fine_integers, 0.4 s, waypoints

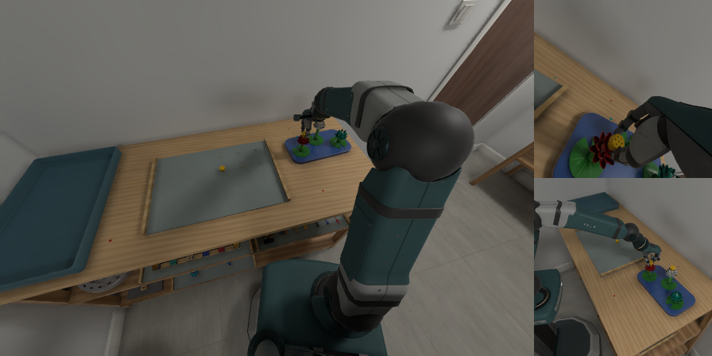R 641 81 127, 0 0 -100, 99 11 0, 7, tips 9 32 125, 22 61 126, 6 45 70. Camera 14 181 615, 60 6 -80, 10 -99 0
64068,8103,12733,-20922,-23407,22,659,889,3154,12495,2200,6136,12554,650,4489,6960

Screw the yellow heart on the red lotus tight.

64021,8111,12720,-20891,-23407,2,0,1694,3028,12500,1571,6247,12535,649,4484,6879
